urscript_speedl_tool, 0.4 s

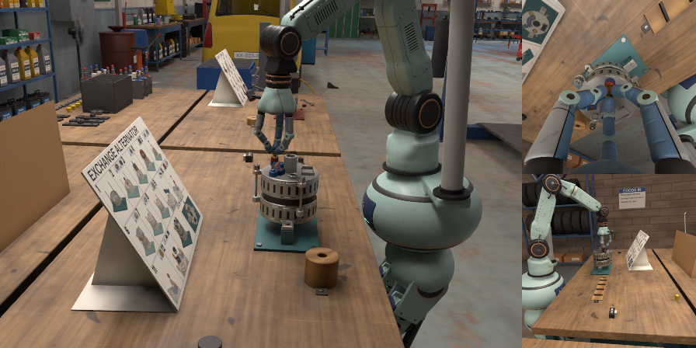R 43 337 1183, -1 100 0, 96 1 27, 8, tips 0 -11 146, 11 6 146, -11 5 146. Base. Camera 536, 1 32 95, 100 -3 0

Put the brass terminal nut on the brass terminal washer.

speedl(in_tool([0.000, 0.000, 0.010, -0.02, -0.01, 0.42]), a=5)
rq_move(255)
set_thumb([0.000, 0.000, 0.000])
set_index([0.000, 0.000, 0.000])
set_middle([0.000, 0.000, 0.000])
set_base([0.000, 0.000, 0.000])
